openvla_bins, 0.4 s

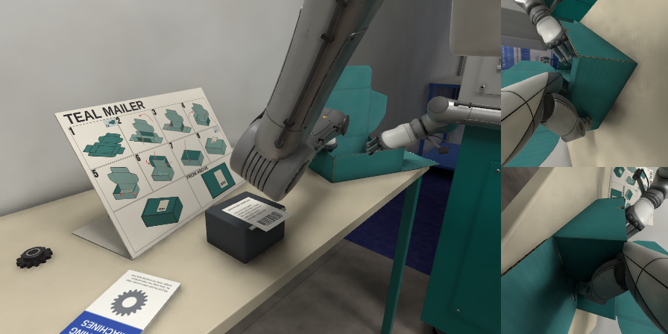R 418 -36 1067, -26 37 89, -93 15 -34, 0, tips 18 48 132, 19 61 135, 5 58 135, -12 55 130. L 196 -31 995, -23 46 86, -93 15 -32, 3, tips 18 -46 130, 27 -64 134, 6 -66 134, -11 -66 131. Base. Camera 372, -1 -93 -36

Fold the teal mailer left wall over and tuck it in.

128 128 128 128 128 128 0 128 128 128 128 128 128 128 128 128 128 128 128 128 133 130 153 124 137 0 128 127 128 128 128 128 128 129 127 128 128 128 128 128 128
